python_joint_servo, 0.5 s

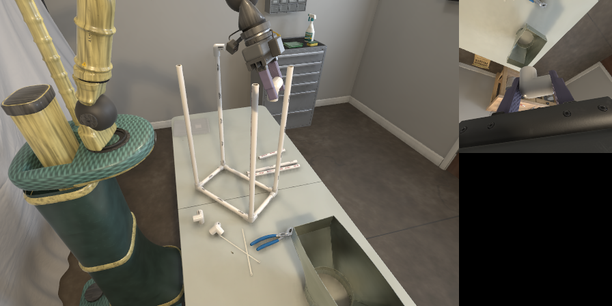R joints 13 16 -9 93 -7 48 22, 552 -214 672, 32 -27 -91, 64 77 0, 46. Torso joints 903. Camera 319 -742 919, 16 77 -61, 97 -22 -3
arm.servo_j([0.226, 0.273, -0.158, 1.624, -0.129, 0.839, 0.390])
arm.gripper.move(0.046)
torso.move(0.903)

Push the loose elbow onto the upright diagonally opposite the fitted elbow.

arm.servo_j([-0.050, 0.233, -0.181, 1.575, -0.305, 1.031, 0.885])
arm.gripper.move(0.036)
